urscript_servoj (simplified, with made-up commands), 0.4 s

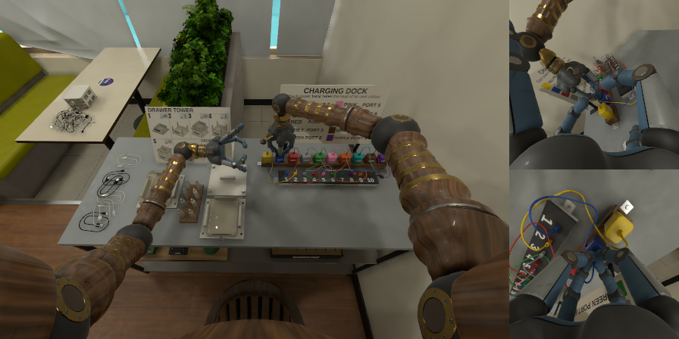R joints 23 75 -101 68 78 -79 54, 787 -133 103, -3 -8 -100, 99 -11 -2, 1, tips 0 -7 178, 11 2 177, -2 13 178, -14 -1 180. L joints 41 30 -56 71 115 -80 -1, 699 33 208, 0 -100 0, -100 0 0, 40, tips 0 30 163, 146 0 157, 0 -30 162, -146 0 158. Torso joints 512. Base. Head 0 54. Camera 111 0 886, 58 0 -81, 0 -100 0
right: servoj([0.4063, 1.3089, -1.7607, 1.1785, 1.3608, -1.3766, 0.9391])
right: rq_move(254)
right: set_thumb([0.000, -0.007, 0.178])
right: set_index([0.011, 0.002, 0.177])
right: set_middle([-0.002, 0.013, 0.178])
right: set_ring([-0.014, -0.001, 0.180])
left: servoj([0.7109, 0.5242, -0.9693, 1.2434, 1.9989, -1.3898, -0.0150])
left: rq_move(203)
left: set_thumb([0.000, 0.030, 0.163])
left: set_index([0.146, 0.000, 0.157])
left: set_middle([0.000, -0.030, 0.162])
left: set_ring([-0.146, 0.000, 0.158])
set_torso([0.512])
set_base([0.000, 0.000, 0.0000])
set_head([-0.0016, 0.9422])

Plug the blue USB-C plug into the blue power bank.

right: servoj([0.3999, 1.2950, -1.7425, 1.1533, 1.3628, -1.3886, 1.1036])
right: rq_move(255)
right: set_thumb([0.000, 0.002, 0.173])
right: set_index([-0.001, 0.000, 0.170])
right: set_middle([0.000, 0.000, 0.171])
right: set_ring([0.004, 0.000, 0.170])
left: rq_move(202)
left: set_thumb([0.000, 0.030, 0.162])
left: set_index([0.146, 0.000, 0.158])
left: set_middle([0.000, -0.031, 0.162])
set_base([0.000, 0.000, 0.0001])
set_head([-0.0015, 0.9433])
